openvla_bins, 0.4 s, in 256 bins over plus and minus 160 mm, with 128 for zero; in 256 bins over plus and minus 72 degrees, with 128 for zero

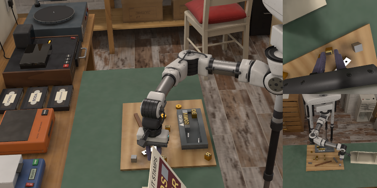R 48 237 1660, 6 83 55, -97 -8 22, 25. Base. Camera 1150, -5 -83 -55

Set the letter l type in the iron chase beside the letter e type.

128 132 131 128 128 128 58 128 128 128
